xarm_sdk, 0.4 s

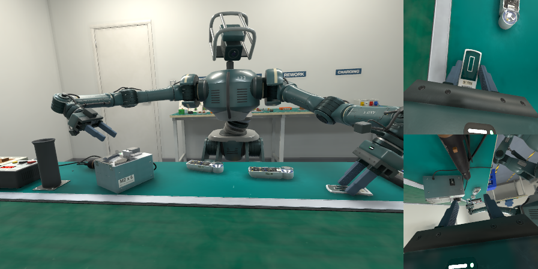R 508 -405 889, -4 81 -58, -100 -5 0, 58. L 582 348 776, -2 -57 -82, -100 4 0, 40. Base. Camera 1145 102 1019, -96 -23 -19, -23 97 -4
right.set_servo_cartesian([507.5, -405.5, 888.6, -179.9, 54.5, -87.3])
right.set_gripper_position(450)
left.set_servo_cartesian([582.1, 347.6, 775.6, 179.8, -35.1, -92.1])
left.set_gripper_position(312)
base.move(0.0, 0.0, 0.0)

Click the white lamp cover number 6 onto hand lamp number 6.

left.set_servo_cartesian([577.6, 339.3, 815.3, 179.7, -35.1, -92.0])
left.set_gripper_position(268)
